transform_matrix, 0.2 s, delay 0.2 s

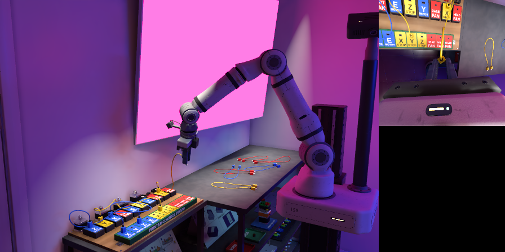R 250 -489 253, -24 -23 -94, -95 -13 28, 18. Base. Camera 1444 295 654, -83 -53 -18, -54 84 0
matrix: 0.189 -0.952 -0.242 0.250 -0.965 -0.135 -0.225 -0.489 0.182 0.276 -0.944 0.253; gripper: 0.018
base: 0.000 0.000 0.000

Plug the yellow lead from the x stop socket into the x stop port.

matrix: -0.057 -0.976 -0.210 0.329 -0.927 0.130 -0.351 -0.487 0.370 0.174 -0.912 0.229; gripper: 0.000
